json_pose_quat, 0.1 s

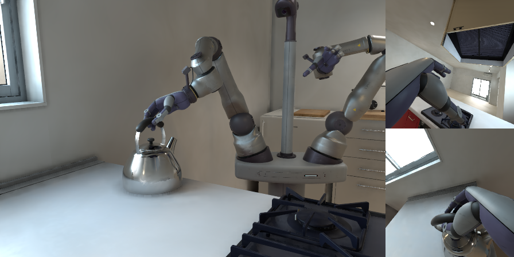R 494 -507 210, 75 -35 -56, -50 -85 -14, 17, tips 16 30 137, 24 67 138, 6 60 138, -13 60 134. L 227 60 393, 77 -57 -28, -59 -49 -64, 106, tips 17 12 136, 28 -115 137, 6 -116 138, -18 -116 134. Camera 1460 -223 361, -97 -15 -17, -15 99 -2
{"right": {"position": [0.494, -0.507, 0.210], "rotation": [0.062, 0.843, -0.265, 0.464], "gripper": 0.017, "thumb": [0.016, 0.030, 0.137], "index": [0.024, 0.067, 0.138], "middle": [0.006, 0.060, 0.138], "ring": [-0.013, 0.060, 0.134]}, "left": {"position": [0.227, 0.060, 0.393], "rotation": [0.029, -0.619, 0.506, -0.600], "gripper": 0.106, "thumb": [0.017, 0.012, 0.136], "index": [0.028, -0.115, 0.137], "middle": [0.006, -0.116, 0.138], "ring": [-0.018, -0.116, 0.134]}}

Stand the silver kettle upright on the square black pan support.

{"right": {"position": [0.494, -0.506, 0.225], "rotation": [0.063, 0.843, -0.265, 0.464], "gripper": 0.002, "thumb": [0.018, 0.049, 0.131], "index": [0.023, 0.056, 0.134], "middle": [0.005, 0.054, 0.135], "ring": [-0.013, 0.058, 0.133]}}
